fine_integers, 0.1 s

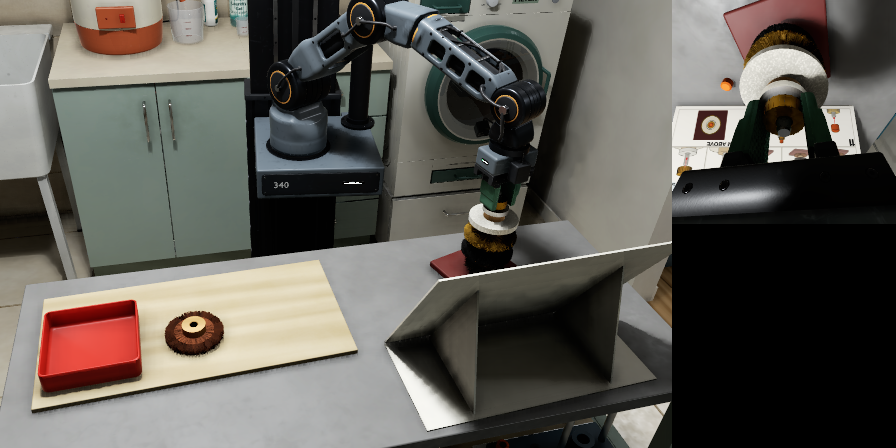R 518 335 186, 0 0 -100, -34 94 0, 33. Camera 1489 -114 814, -82 12 -57, 12 99 4
51755,33513,18606,-5409,30932,-9,3270

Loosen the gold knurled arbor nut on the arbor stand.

51800,33391,18582,-12900,28762,-13,0
